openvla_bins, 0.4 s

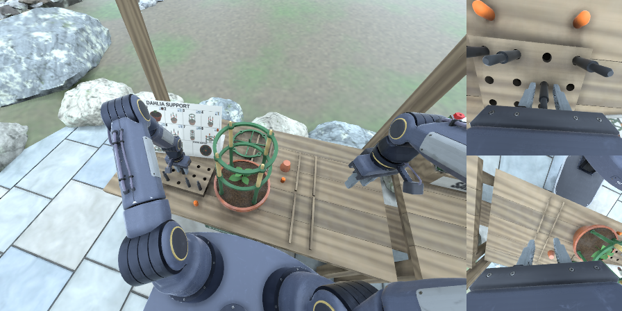R 365 80 554, 0 58 82, -99 13 -9, 38. L -263 79 978, 0 58 81, -96 -23 16, 36. Base. Camera 900, 0 -58 -81

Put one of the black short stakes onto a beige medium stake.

128 128 128 128 128 128 88 128 128 128 128 128 128 0 128 128 128
